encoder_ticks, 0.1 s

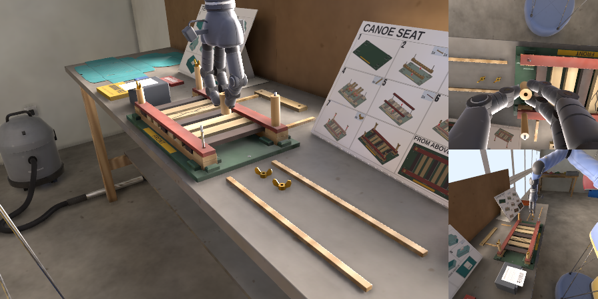R joints 128 44 -122 122 -73 21 73, 644 -253 983, -1 0 -100, 0 100 0, 8, tips 0 -16 176, 15 16 178, -15 13 177. Torso joints 593. Base. Camera 256 -957 1244, 42 80 -43, 86 -50 -8
3505,2552,658,3432,1218,2285,2874,8,0,-16,176,15,16,178,-15,13,177,593,0,0,2048

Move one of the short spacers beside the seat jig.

3487,2547,653,3417,1226,2265,2864,0,0,-5,172,15,7,175,-15,7,175,592,0,0,2048
